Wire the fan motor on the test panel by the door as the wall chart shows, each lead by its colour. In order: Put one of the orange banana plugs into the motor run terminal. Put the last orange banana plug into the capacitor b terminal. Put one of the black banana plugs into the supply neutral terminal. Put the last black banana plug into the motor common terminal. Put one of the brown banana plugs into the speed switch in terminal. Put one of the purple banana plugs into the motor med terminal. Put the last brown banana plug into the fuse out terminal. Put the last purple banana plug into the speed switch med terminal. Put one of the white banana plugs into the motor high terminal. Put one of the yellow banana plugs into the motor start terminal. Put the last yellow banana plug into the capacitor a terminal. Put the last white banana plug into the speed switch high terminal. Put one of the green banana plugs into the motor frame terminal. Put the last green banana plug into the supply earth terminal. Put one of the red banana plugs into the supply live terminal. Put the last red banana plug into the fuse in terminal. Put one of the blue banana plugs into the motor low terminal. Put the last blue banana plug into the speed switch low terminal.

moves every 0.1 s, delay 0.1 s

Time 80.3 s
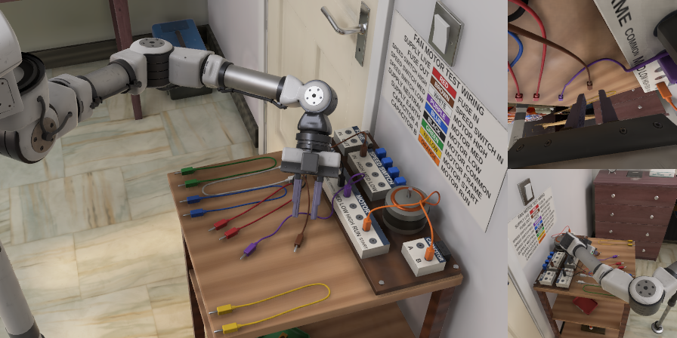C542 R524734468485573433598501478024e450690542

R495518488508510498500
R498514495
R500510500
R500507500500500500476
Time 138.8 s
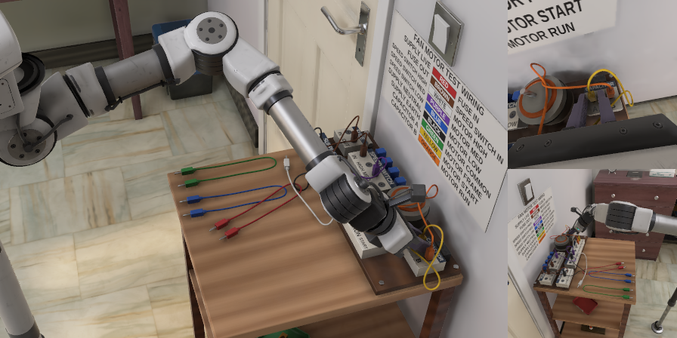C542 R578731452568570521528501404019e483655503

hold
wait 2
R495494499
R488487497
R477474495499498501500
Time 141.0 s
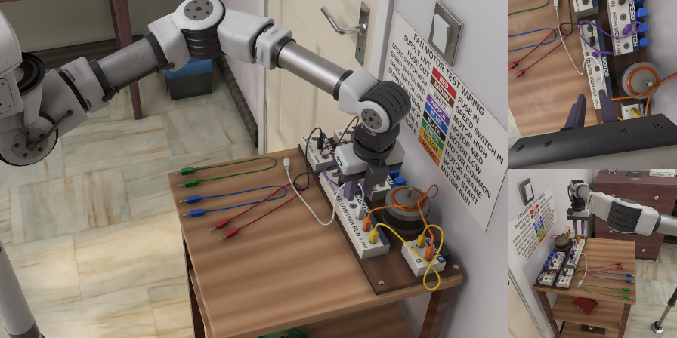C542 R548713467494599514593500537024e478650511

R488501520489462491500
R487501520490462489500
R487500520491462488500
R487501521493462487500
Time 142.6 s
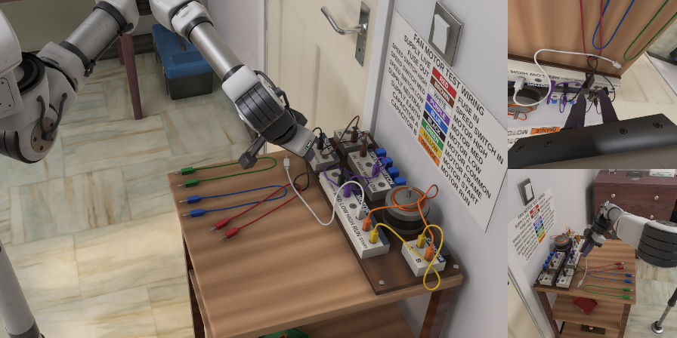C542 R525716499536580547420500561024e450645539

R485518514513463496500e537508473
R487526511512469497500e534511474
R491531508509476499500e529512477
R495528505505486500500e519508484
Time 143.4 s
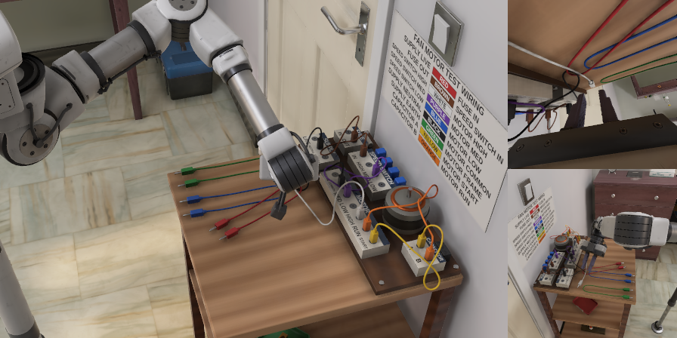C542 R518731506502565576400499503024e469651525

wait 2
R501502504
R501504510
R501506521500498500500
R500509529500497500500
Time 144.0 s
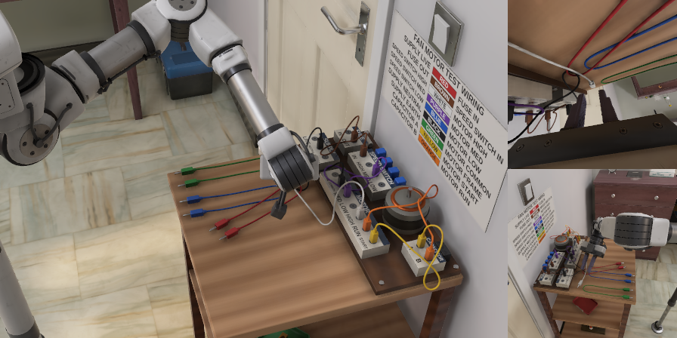C542 R518732508502565576400499503024e468651525

R500514529500496500500
R500518524500497500500
R501517513
R500514505
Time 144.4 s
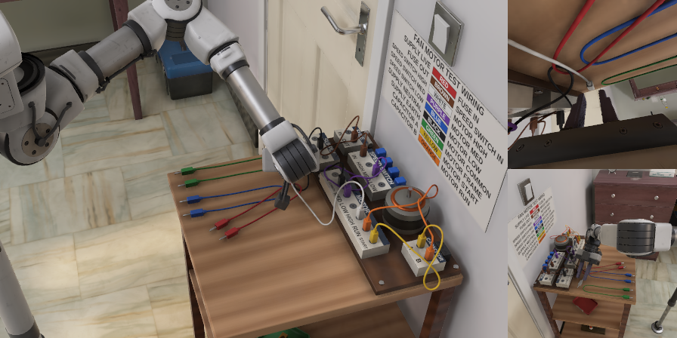C542 R519737518499565576400499499024e465654529

R500510500
R500506500
R500503500
R500502500
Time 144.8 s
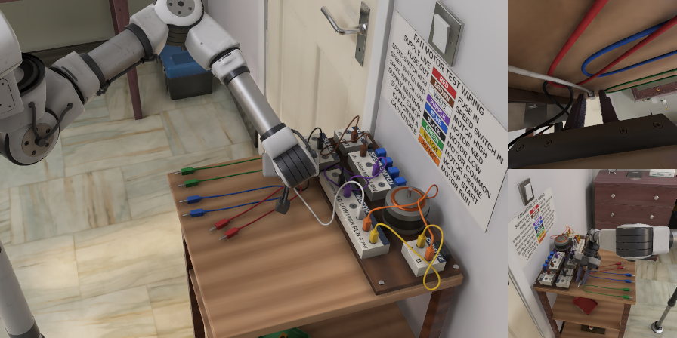C542 R519741519498565576400499499024e466656530

R500502500500500500476
hold
hold
hold
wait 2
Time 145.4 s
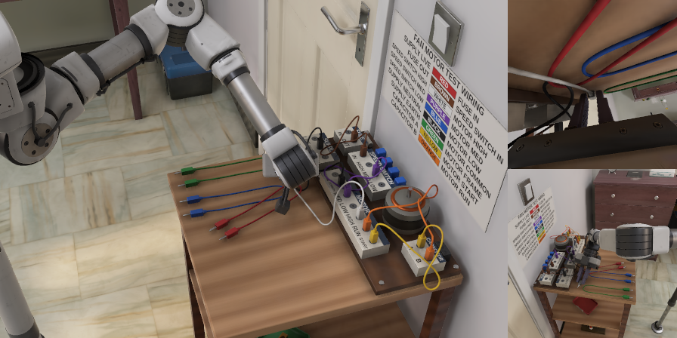C542 R519741519499564577400499499011e466656529

hold
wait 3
R500493500
R500483500499502500500
R499468501496510500500
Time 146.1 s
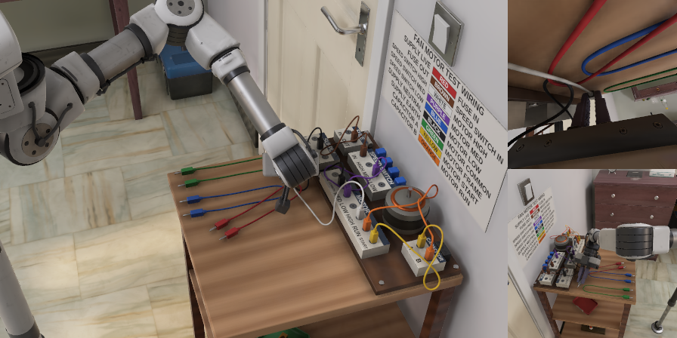C542 R519740519499565576400499499010e466656529

R496461500493520500500
R495464500490530502500e447470530
R495474499488536504500e436492539
R497480501487538505500e431504539
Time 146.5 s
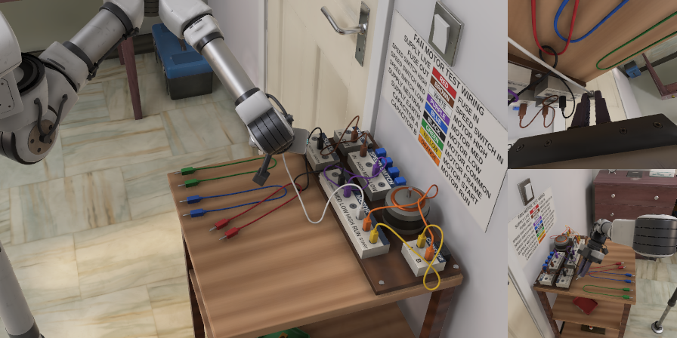C542 R517726519519572566404499529010e453644536

R499482501488539506500e434500529
R502482500489539508500
R504484499490539509500
R507487499491539511500
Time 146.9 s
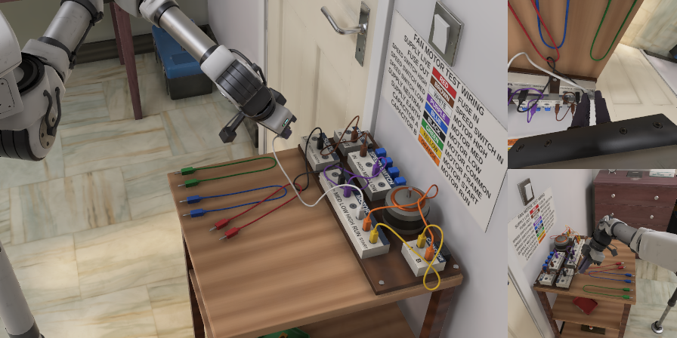C542 R517719519539584537432499574010e428644549

R508489499493539512500
R510491497495539513500
R512492497496539513500
R514494496498540513500
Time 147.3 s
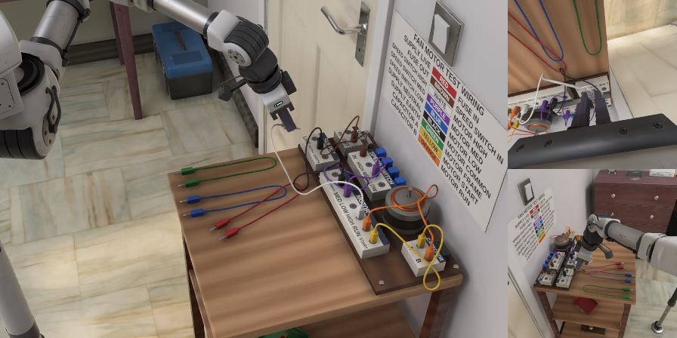C542 R520715518536593508479499598010e419644552

R515495496500540514500
R515496495502539514500
R516496494504539513500
R517497494506539512500
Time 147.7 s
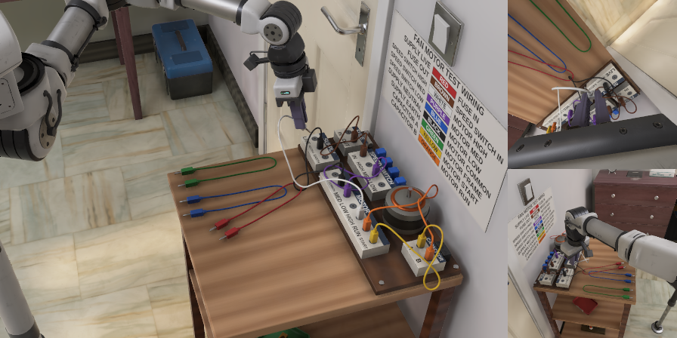C542 R526713517518598494532500595010e429649550

R518497493508539512500
R519497492509539511500
R519497492510539509500
R520498492512539507500
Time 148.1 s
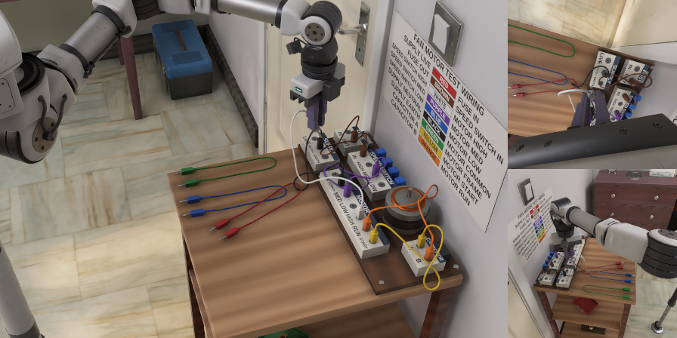C542 R534711514500600499576501565010e446650543

R520498492513539506500
R520498491514539505500
R520498491514538503500
R520499492514538501500
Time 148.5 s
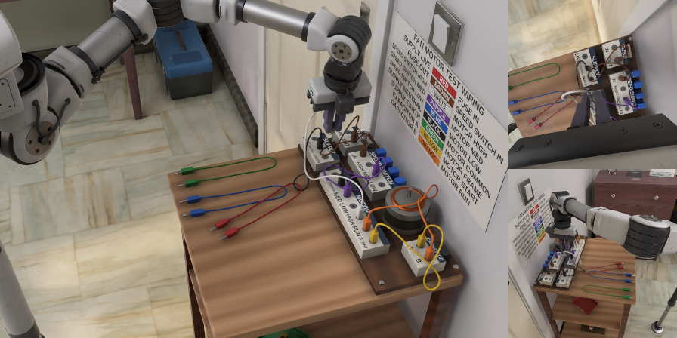C542 R542710510498598521599500510010e461647531

R520499493514539499500
R519499495514539497500
R518500496513539496500
R517501499512538494500
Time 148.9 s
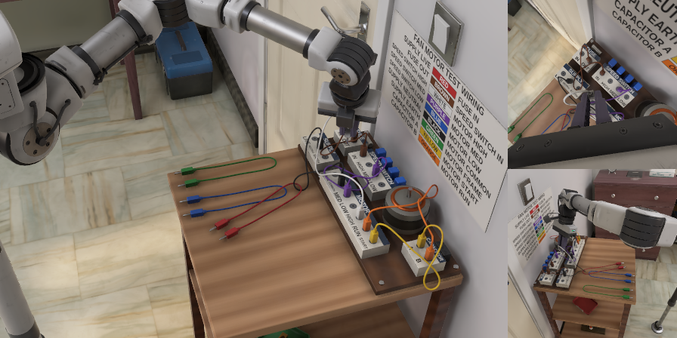C542 R550710507516592536591500458010e462645529

R516502501512538492500
R515503502511538491500
R515506502509538490500
R516513503507537489500
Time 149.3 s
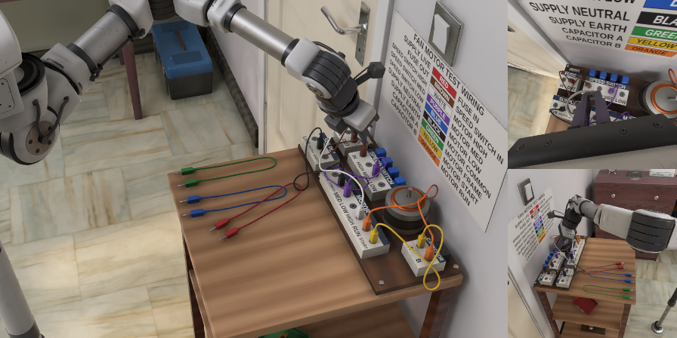C542 R556711508542584535562501422010e457644533

R515521504506534489500
R511525504503522493500
R506525502501509497500
R503519501
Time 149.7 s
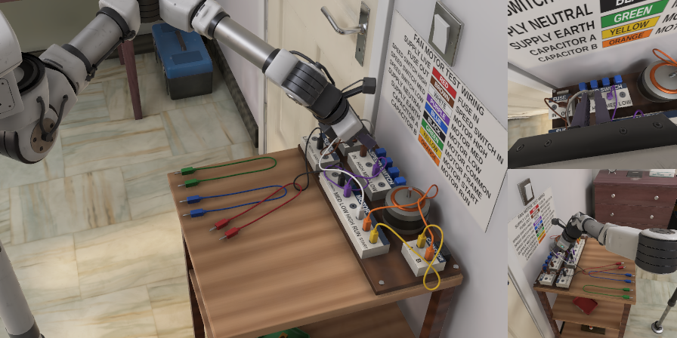C542 R561720509562576519528501404010e449652541

R501512500
R500505501
hold
hold
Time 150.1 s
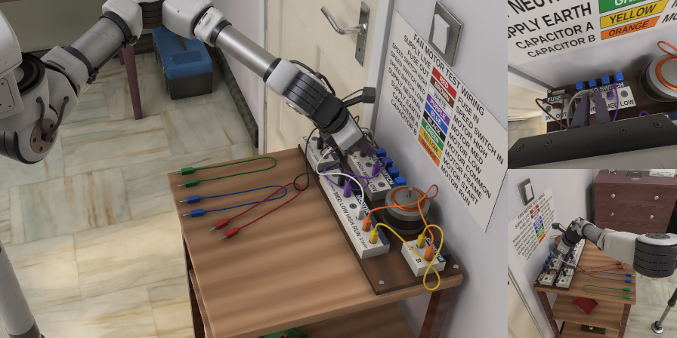C542 R561724509562576519528501404010e450653541

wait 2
R500504499
R499507499
R499509499
R499507500
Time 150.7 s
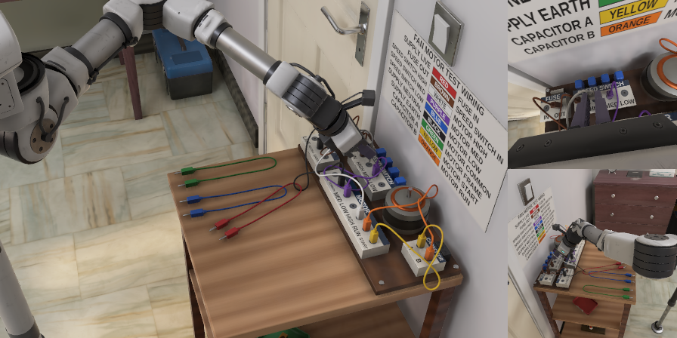C542 R561725508562576519528501404010e450654541

R500506500
R500506500
R501506500
R500507500
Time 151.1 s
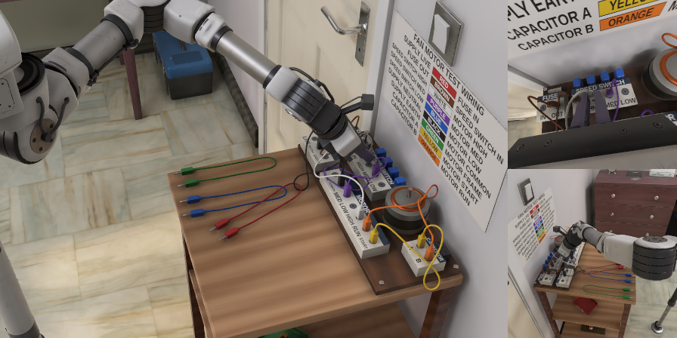C542 R561728508562576519528501404010e451656542

R500505500
hold
hold
hold
R500505500
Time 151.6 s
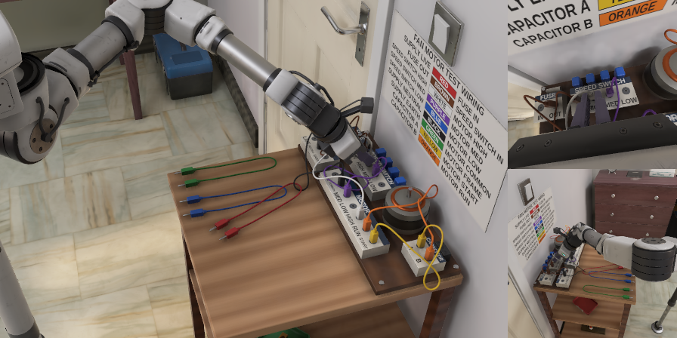C542 R561729508562576519528501404010e451657542

R500509500
R500512500
R500512500499500501500
R500512501
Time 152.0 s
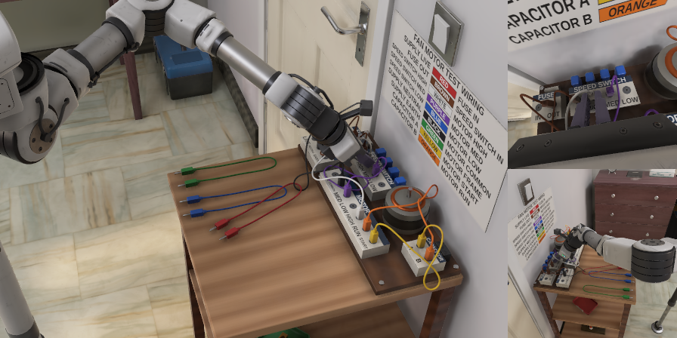C542 R561731508563575519528501404010e451658542

hold
hold
R500512500499500503500
hold
hold
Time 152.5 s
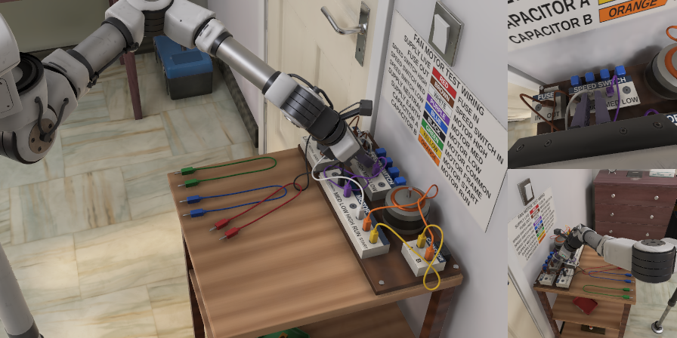C542 R561731508563576519528500404010e451658542

R500507500500500502500
R500503500500500501510
R500502500500500501507
hold
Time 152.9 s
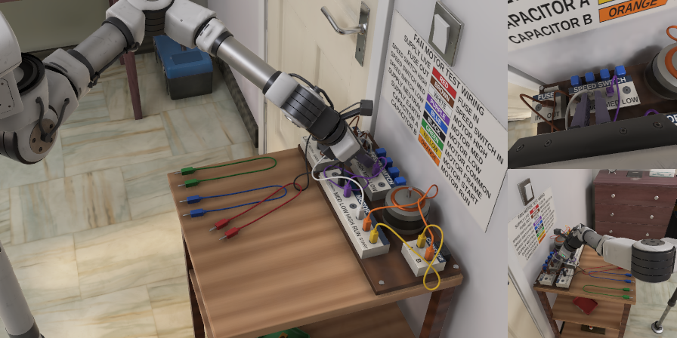C542 R561731508563576519528501404010e451658542

hold
hold
hold
hold
hold
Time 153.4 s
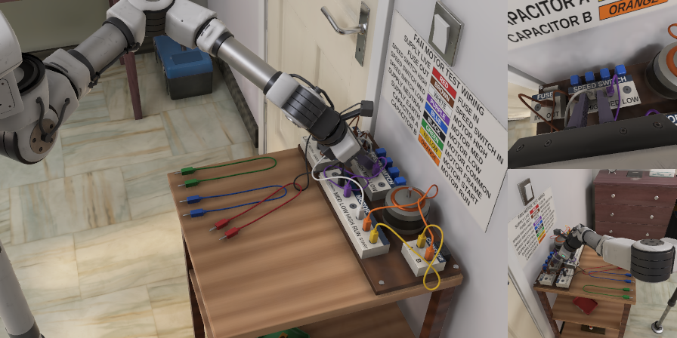C542 R561731508562576519528501404017e451658542

R495493498e495499503
R487485496
R474472493499500501500
R463464492498500505500
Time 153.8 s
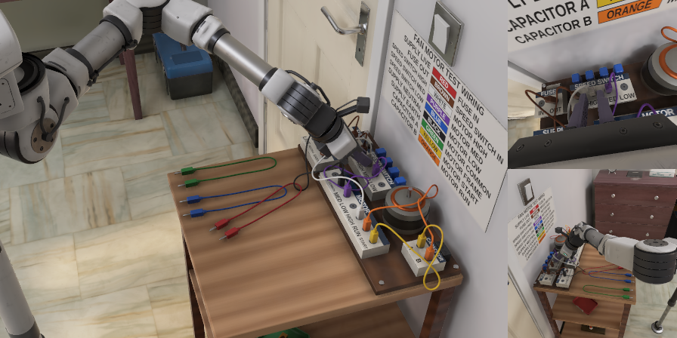C542 R558728507562576519528501404017e450657543

R453464492496500514500
R446471494493500524507e477471502
R442482496490500531500e483484502
R440492498489500534500e489493502
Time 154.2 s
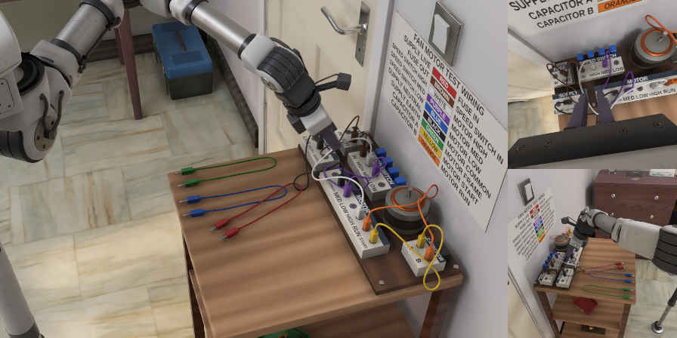C542 R536714505539591512529501404017e438643545

R441498500489501536500e496498501
R441501501489501536500
R441503502488500536500
R441503503488500536500
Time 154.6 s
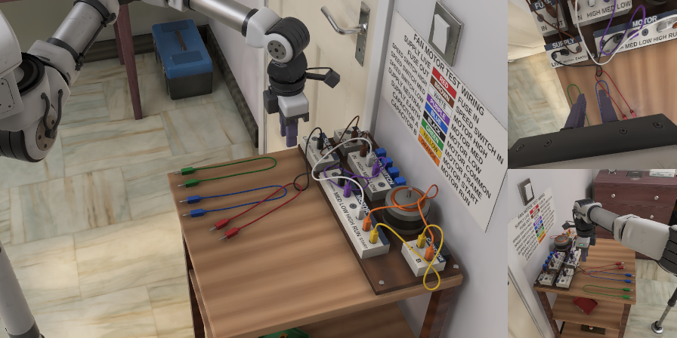C542 R515713506498600501527501404024e437643545

R442503503489500536500
R443505503489500535500
R445512503489500535500
R450520503489500534500e511517500
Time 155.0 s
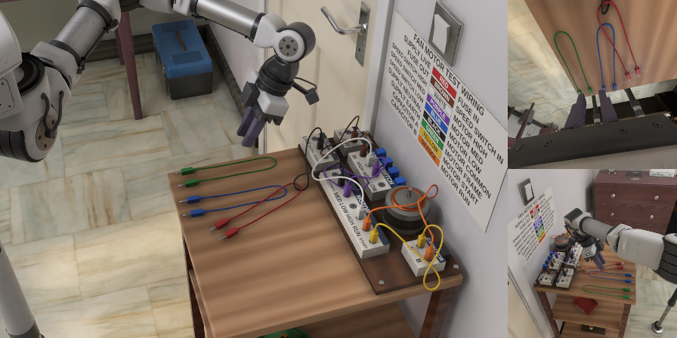C542 R493715507453587487528500404024e437647547

R462532502492500527500e515514497
R476538502495500518500e514519498
R489533501497500509500e510521500
R496522501499500504500
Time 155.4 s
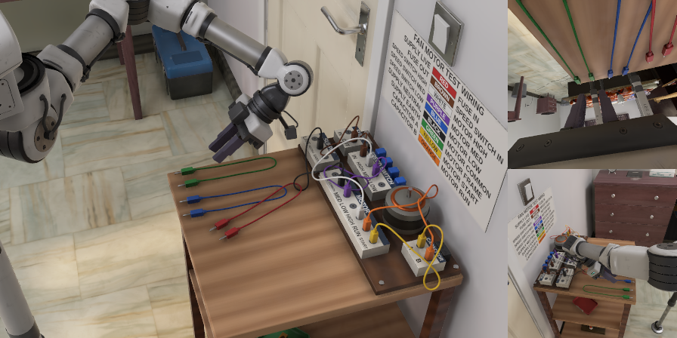C542 R479729508427565479528500404024e442657547

R500510500
R500504499
hold
hold
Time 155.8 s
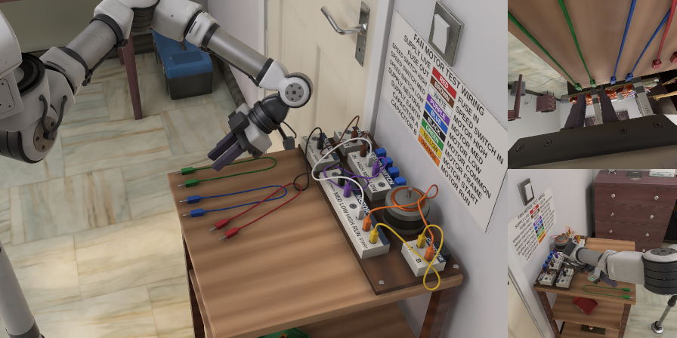C542 R479731508426564479528501404024e443658546

hold
R496501499
R490503497500499500500
R481506493500497500500
R475510490500496500500
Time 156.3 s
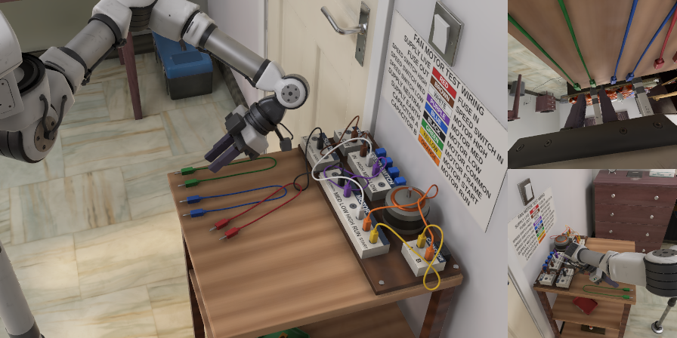C542 R476732508426564479528501404024e442658547

R475515490500496500500
R480518492500496500500
R488517495
R495514498
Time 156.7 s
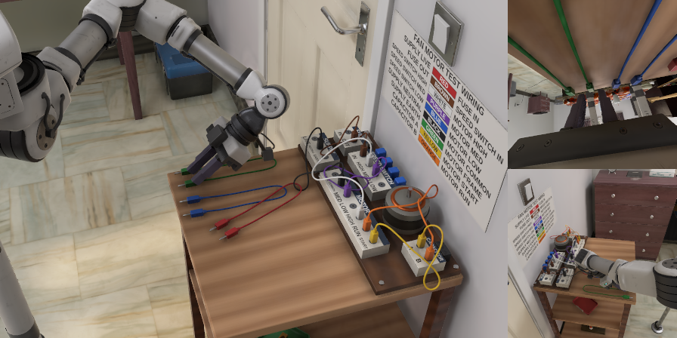C542 R467738504428564475534501406024e435660550

R500510500
R501506500
R500503500
R500502500
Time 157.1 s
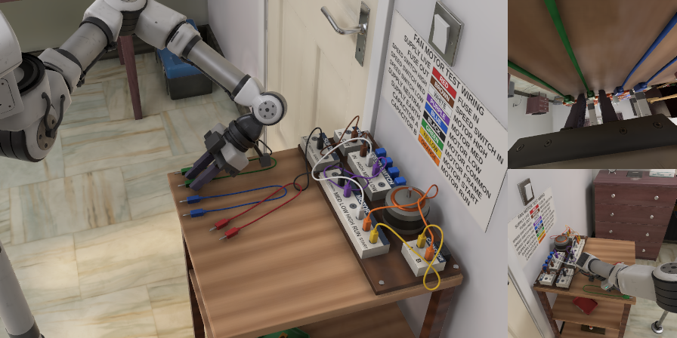C542 R467741504428564474534500406024e435663551

R500502500500500500476
hold
hold
hold
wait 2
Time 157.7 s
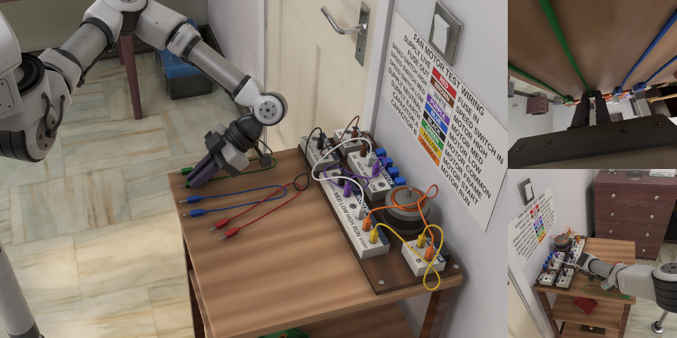C542 R467741503428564474534500406010e435663551

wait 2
R499492501e497490500
R500479501501500499500e496482499
R503459501502500495500e488468499
R509446499503500490500e484459497
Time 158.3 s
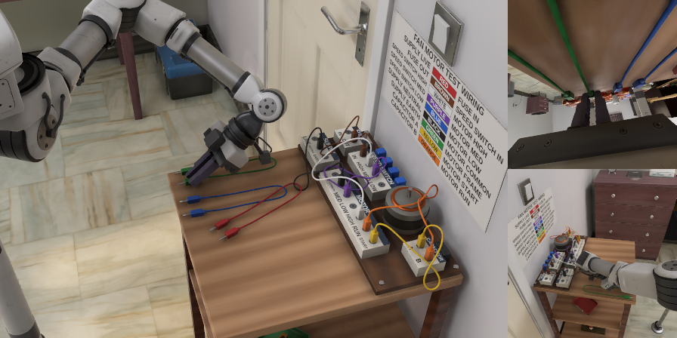C542 R467738504428565474534501406010e434660551

R523446499506501483500
R537456498509501476500
R549471497511502472500e496478494
R555483497511502470500e500493497
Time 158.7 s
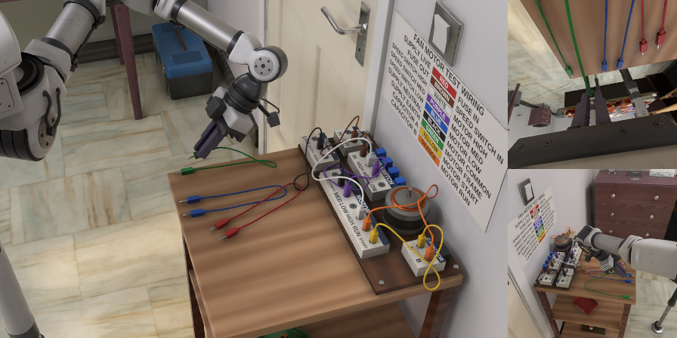C542 R475718503444581481533500406010e429644549

R558491496511502469500e504507501
R558493497511501469500e504509502
R557493496511501468500e505504500
R557493496510501468500
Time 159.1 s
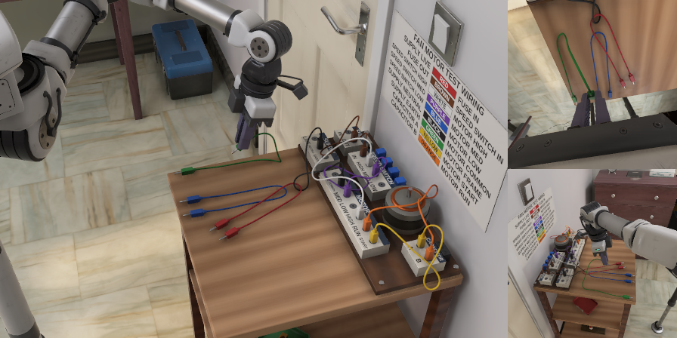C542 R497713502482598495531501405010e430644548

R556494496510501468500
R556495497511501468500
R555498498511501468500
R554501499510502469500
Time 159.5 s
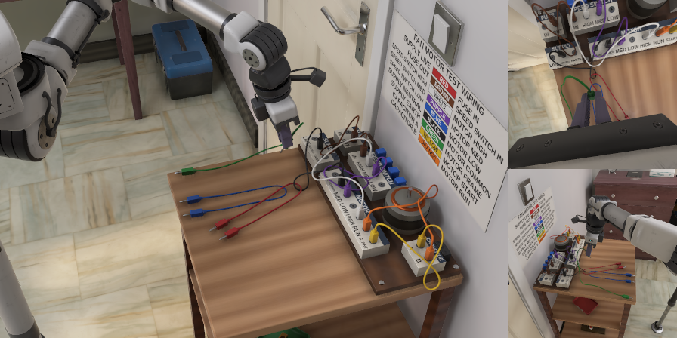C542 R520710500525597508530501405010e432642547

R550513503508502474500
R543525506506501479500
R527532507504500488500
R511531504502500495500
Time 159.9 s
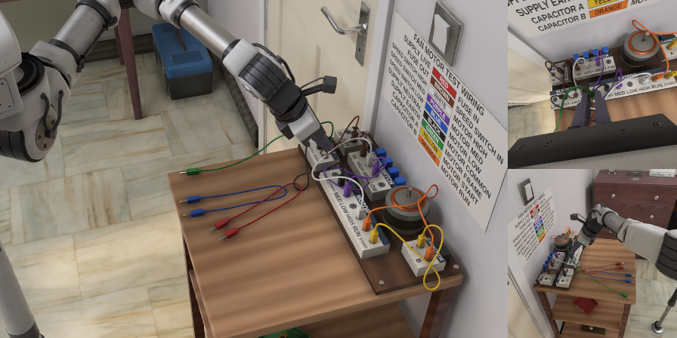C542 R539714500557580517528500404010e438647546

R502523502
R500515501
hold
hold
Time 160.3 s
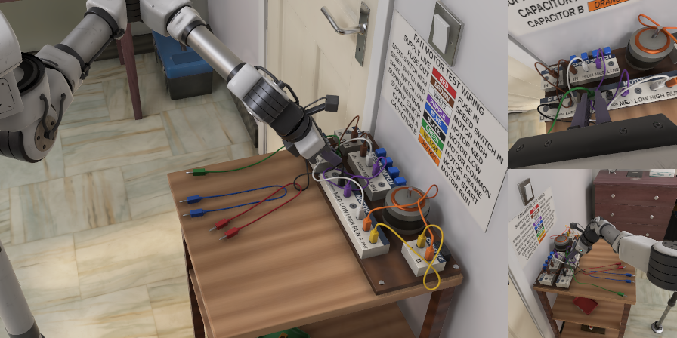C542 R542724501561577518528501404010e441653547

hold
hold
R500501500
hold
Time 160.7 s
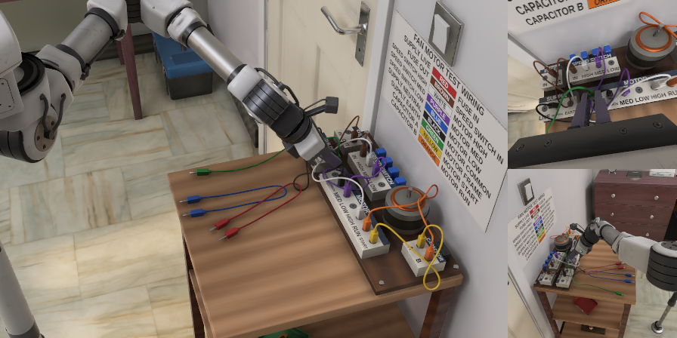C542 R542724501561577518528501404010e441653547

hold
hold
hold
hold
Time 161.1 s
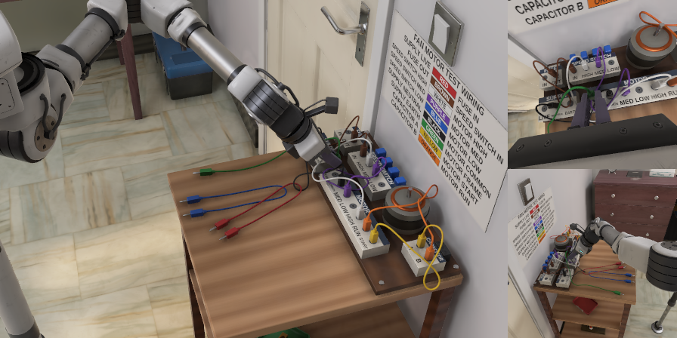C542 R542724501561577518528501404010e441653547

hold
hold
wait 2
R500503500
R500505499
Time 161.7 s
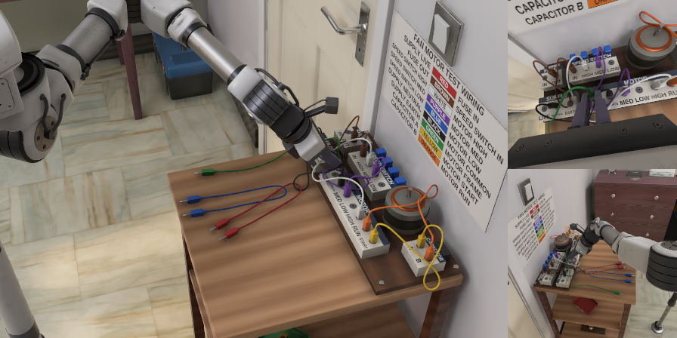C542 R542724501561577518528501404010e441653547

R500507498
R499507498
R499505501
R499502504
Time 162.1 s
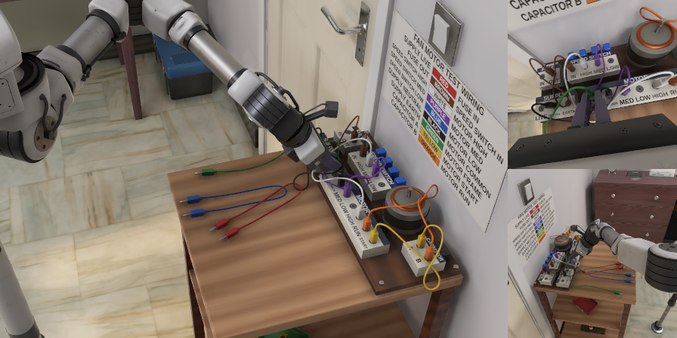C542 R542726500561577518528501404010e442655547

R499500508
R498500511
R497501514
R497501515
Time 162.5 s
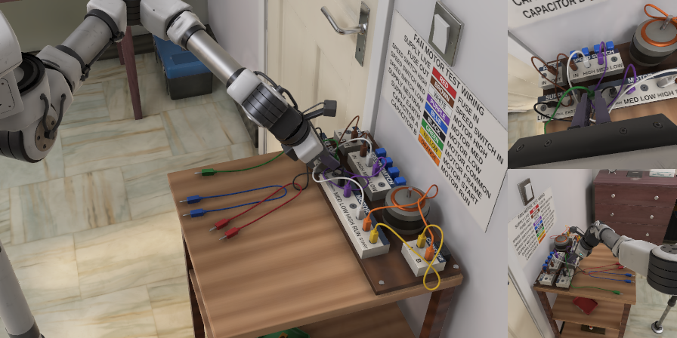C542 R542727503561577518528501404010e440655547

R498501512
R499500507
R500500500e498504502
R501499494
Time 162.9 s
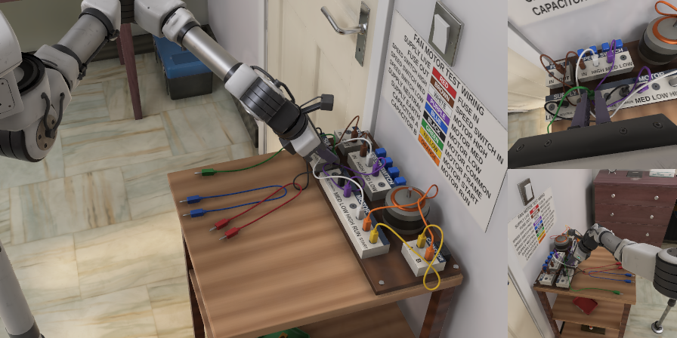C542 R541727508561577518528501404010e437655549

R503499487
R504498483
R504499485
R503499490
